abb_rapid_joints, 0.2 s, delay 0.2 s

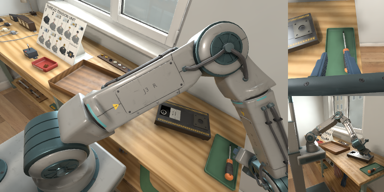R joints 29 53 -47 99 96 70 53, 473 -453 179, 70 5 -71, 8 -100 0, 36. Torso joints 533. Base. Camera 3 -196 662, 66 29 -69, 55 -81 18
MoveAbsJ [28.7,53.0,-46.8,99.1,95.6,70.0,53.2], vmax, fine, tool0;
g_MoveTo 36.2;
Set_torso [533.4];
Set_base [0.0,0.0,0.0];

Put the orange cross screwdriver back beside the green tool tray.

Stop;
